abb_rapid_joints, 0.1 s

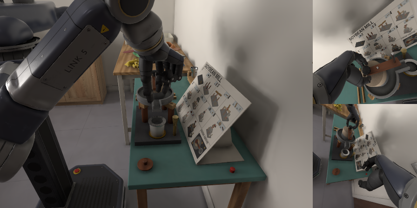R joints 69 87 -48 85 107 -102 -32, 441 -326 1100, 0 0 -100, 55 83 0, 38, tips 15 20 125, 24 73 126, 6 73 125, -10 40 66, -21 39 59. L joints 31 103 -82 112 68 -92 89, 461 76 1001, 0 -1 -100, -99 -15 0, 36, tips 15 -21 124, 24 -72 125, 6 -72 125, -10 -40 66, -21 -39 59. Torso joints 517. Base. Camera 414 -720 1301, 6 86 -51, 100 -7 -1
T_ROB_R: MoveAbsJ [68.8,86.5,-47.6,85.3,106.8,-102.1,-32.4], vmax, fine, tool0;
T_ROB_R: g_MoveTo 38.3;
T_ROB_R: Set_thumb [14.8,19.8,124.5];
T_ROB_R: Set_index [24.0,73.2,125.8];
T_ROB_R: Set_middle [6.0,73.1,125.0];
T_ROB_R: Set_ring [-9.8,40.3,65.7];
T_ROB_R: Set_little [-21.0,39.5,59.2];
T_ROB_L: MoveAbsJ [30.6,102.7,-82.0,111.5,67.7,-92.0,89.2], vmax, fine, tool0;
T_ROB_L: g_MoveTo 36.3;
T_ROB_L: Set_thumb [15.4,-21.0,124.0];
T_ROB_L: Set_index [23.7,-72.2,125.2];
T_ROB_L: Set_middle [6.1,-72.3,125.3];
T_ROB_L: Set_ring [-9.9,-40.1,65.8];
T_ROB_L: Set_little [-21.2,-38.8,59.3];
Set_torso [517.1];
Set_base [0.0,0.0,0.0];

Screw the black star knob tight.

T_ROB_R: MoveAbsJ [68.8,86.5,-47.6,85.3,106.8,-102.1,-32.3], vmax, fine, tool0;
T_ROB_R: g_MoveTo 38.4;
T_ROB_R: Set_thumb [14.9,19.2,124.5];
T_ROB_R: Set_ring [-9.8,40.3,65.8];
T_ROB_R: Set_little [-21.6,39.3,58.4];
T_ROB_L: MoveAbsJ [19.8,107.2,-87.7,103.5,73.9,-104.6,113.4], vmax, fine, tool0;
T_ROB_L: Set_thumb [15.3,-21.1,124.0];
T_ROB_L: Set_index [23.7,-72.1,125.2];
T_ROB_L: Set_middle [6.1,-72.2,125.2];
T_ROB_L: Set_ring [-10.0,-40.0,65.2];
T_ROB_L: Set_little [-21.5,-39.3,58.7];
Set_base [0.0,0.2,0.0];
